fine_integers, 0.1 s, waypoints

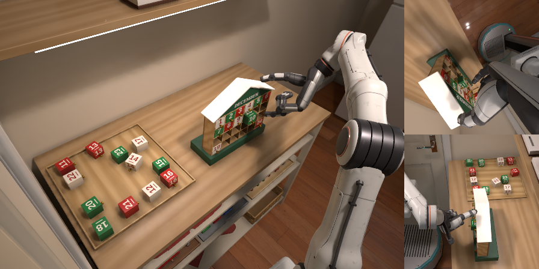R 575 -328 272, 73 58 -36, -49 7 -87, 72, tips 21 3 176, 21 130 178, 9 62 105, -14 57 94, -30 56 85. Base. Camera 89 345 852, 55 -44 -71, -58 -81 6
57516,-32772,27175,-15779,11630,-3518,7200,2140,255,17645,2138,13002,17814,866,6169,10519,-1424,5680,9421,-3015,5555,8458,0,0,0

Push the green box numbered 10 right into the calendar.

59849,-31886,25864,-15782,11621,-3458,7193,2135,305,17641,2146,12956,17788,891,6166,10469,-1437,5727,9364,-2966,5567,8439,0,-6,-2
